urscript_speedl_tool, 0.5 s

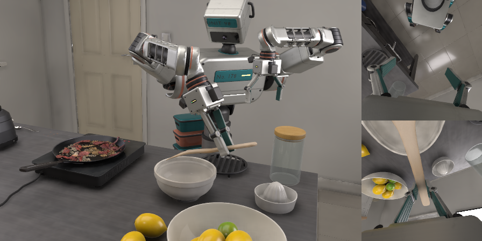R 132 344 872, 43 85 -32, 60 0 80, 24. L 352 339 1382, 0 100 0, 92 0 40, 144. Camera 1387, 1 29 96, 100 -2 0

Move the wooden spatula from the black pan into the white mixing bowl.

speedl(in_tool([0.036, -0.002, 0.058, 0.00, 0.00, 0.00]), a=5) # right
rq_move(255) # right
speedl(in_tool([0.000, 0.000, 0.000, 0.00, 0.00, 0.00]), a=5) # left
rq_move(0) # left
